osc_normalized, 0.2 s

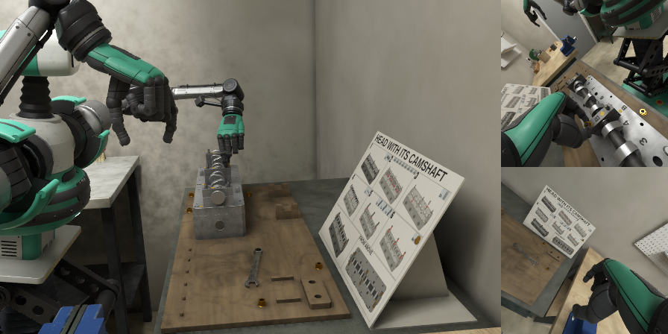R 348 -346 1215, 0 0 -100, 100 1 0, 30, tips 15 16 125, 15 78 126, 6 44 74, -10 40 66, -22 39 59. L 462 280 1009, 0 -4 -100, 16 99 -4, 1, tips 16 -36 124, 16 -59 125, 7 -45 62, -10 -42 56, -22 -41 51. Base. Camera 466 -1036 1341, 5 97 -26, 100 -6 -5

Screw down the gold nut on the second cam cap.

[0.000, 0.000, 0.000, 0.000, 0.000, 0.000, 0.37, 0.000, 0.000, 0.000, 0.000, 0.000, 0.000, 0.000, 0.000, 0.000, 0.000, 0.000, 0.000, 0.000, 0.000, 0.000, 0.001, 0.002, -0.001, -0.005, -0.007, -0.253, 1.00, 0.000, 0.000, 0.000, 0.000, 0.000, 0.000, 0.000, 0.000, 0.000, 0.000, 0.000, 0.000, 0.000, 0.000, 0.000, 0.000, 0.001, 0.001]
